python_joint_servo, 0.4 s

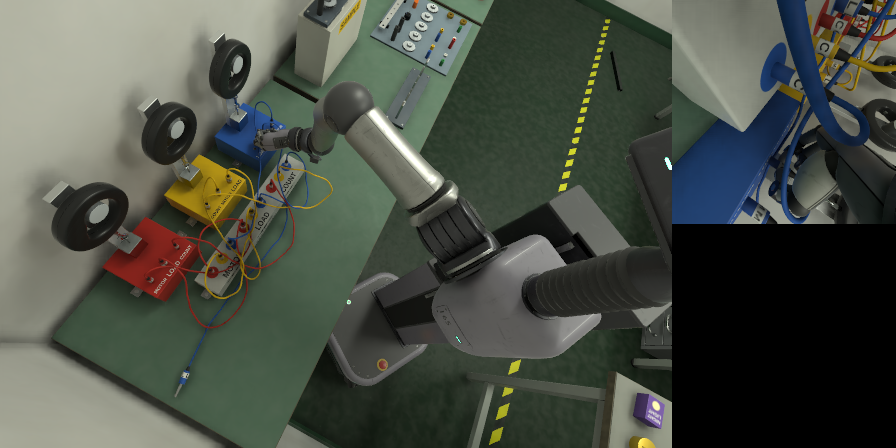R joints 135 65 -57 94 -37 65 -52, 213 -678 82, 6 -89 -45, 100 7 0, 2, tips 11 28 90, 15 48 93, 6 38 53, -9 37 47. Torso joints 814. Base. Camera 428 -128 891, -31 -24 -92, -86 48 17
arm.servo_j([2.353, 1.137, -0.992, 1.643, -0.647, 1.138, -0.913])
arm.gripper.move(0.002)
arm.move_thumb(0.011, 0.028, 0.090)
arm.move_index(0.015, 0.048, 0.093)
arm.move_middle(0.006, 0.038, 0.053)
arm.move_ring(-0.009, 0.037, 0.047)
torso.move(0.814)
base.move(0.000, 0.000, 0.000)

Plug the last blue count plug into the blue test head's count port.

arm.servo_j([2.378, 1.041, -1.056, 1.771, -0.618, 1.199, -0.899])
arm.gripper.move(0.011)
arm.move_thumb(0.014, 0.023, 0.091)
arm.move_index(0.014, 0.056, 0.092)
arm.move_middle(0.006, 0.037, 0.060)
arm.move_ring(-0.009, 0.034, 0.054)
